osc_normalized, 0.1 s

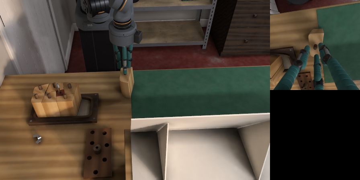R 507 144 986, 1 0 -100, -57 82 -1, 30. Base. Camera 1332 154 1718, -69 3 -73, 4 100 -1

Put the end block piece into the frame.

[0.003, 0.000, -0.039, 0.000, 0.000, 0.000, 0.53, 0.000, 0.000, 0.000]
